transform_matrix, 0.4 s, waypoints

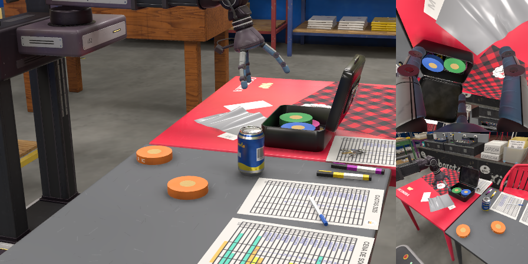R 741 -112 884, 32 -5 -94, 29 96 5, 142, tips 0 -82 147, 71 41 147, -71 41 147. Camera 1248 -1955 1354, -34 89 -32, 94 35 -3
matrix: -0.901 0.289 0.324 0.741 0.287 0.956 -0.053 -0.112 -0.325 0.045 -0.945 0.884; gripper: 0.142; thumb: 0.000 -0.082 0.147; index: 0.071 0.041 0.147; middle: -0.071 0.041 0.147

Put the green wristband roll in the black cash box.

done
